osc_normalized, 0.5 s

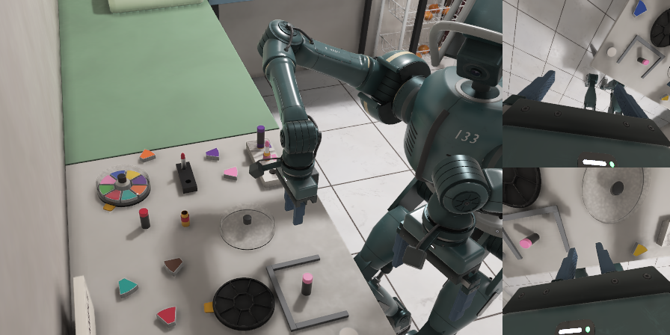R 436 -90 101, -1 -1 -100, -21 -98 1, 36. L 454 276 259, 0 0 -100, 0 -100 0, 110. Base. Camera 966 578 938, -41 -65 -64, -85 53 0

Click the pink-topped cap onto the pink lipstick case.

[0.254, 0.621, -0.084, 0.000, 0.000, 0.000, 0.35, 0.000, 0.000, 0.000, 0.000, 0.000, 0.000, -1.00, 0.000, 0.000, 0.000]
